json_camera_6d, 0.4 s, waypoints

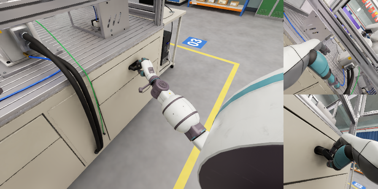R -17 -179 938, -42 -19 89, -2 -98 -22, 15, tips 19 37 154, 29 72 153, 5 73 154. L -388 3 302, -4 -56 83, 99 -10 -2, 119, tips 21 13 152, 30 -130 154, 6 -130 154. Camera 1192, 0 -70 -71
{"right": {"position": [-0.017, -0.179, 0.938], "rotation": [-0.906, 0.111, -0.409, -0.019, -0.975, -0.221], "gripper": 0.015, "thumb": [0.019, 0.037, 0.154], "index": [0.029, 0.072, 0.153], "middle": [0.005, 0.073, 0.154]}, "left": {"position": [-0.388, 0.003, 0.302], "rotation": [-0.095, -0.823, -0.561, 0.995, -0.099, -0.024], "gripper": 0.119, "thumb": [0.021, 0.013, 0.152], "index": [0.030, -0.130, 0.154], "middle": [0.006, -0.130, 0.154]}}

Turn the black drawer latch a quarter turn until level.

{"right": {"position": [-0.018, -0.199, 0.918], "rotation": [-0.844, 0.359, -0.399, -0.193, -0.897, -0.398], "gripper": 0.002, "thumb": [0.025, 0.059, 0.147], "index": [0.030, 0.070, 0.152], "middle": [0.006, 0.067, 0.152]}, "left": {"position": [-0.388, 0.004, 0.301], "rotation": [-0.096, -0.822, -0.562, 0.995, -0.100, -0.024], "gripper": 0.119, "thumb": [0.021, 0.013, 0.152], "index": [0.030, -0.130, 0.154], "middle": [0.006, -0.130, 0.154]}}
